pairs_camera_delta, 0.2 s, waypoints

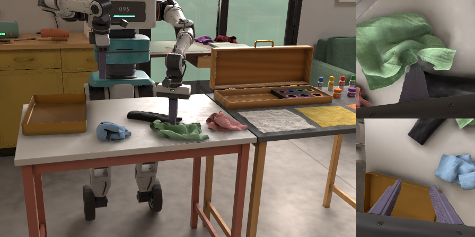R -301 -187 1610, -10 82 57, 24 57 -78, 65. L -22 24 1660, -3 93 35, -98 -10 18, 0. Base. Camera 618, 3 -94 -35

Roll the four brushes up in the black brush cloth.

R: position x=+0 y=+0 z=+0 | L: position x=+0 y=-8 z=-3 rotation rx=+0.0 ry=+0.0 rz=+0.0 | base forward=+0 left=+0 turn_left=+0.0
